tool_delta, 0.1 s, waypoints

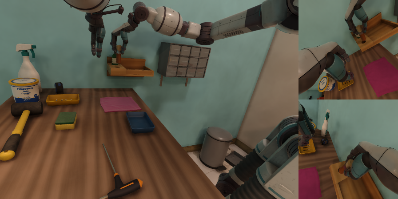R -178 77 996, 0 100 -1, -91 1 42, 20, tips 21 36 153, 30 79 154, 6 73 154. L -244 80 789, -1 100 1, 40 1 -92, 44, tips 21 -26 153, 30 -90 155, 5 -90 155. Base. Camera 356, 4 35 93, 99 -11 0

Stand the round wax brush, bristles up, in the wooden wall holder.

R501507503499500500485t503532489i499476491m501492496 L491515501499501504501t500501500i500500500m500500500 B500500500
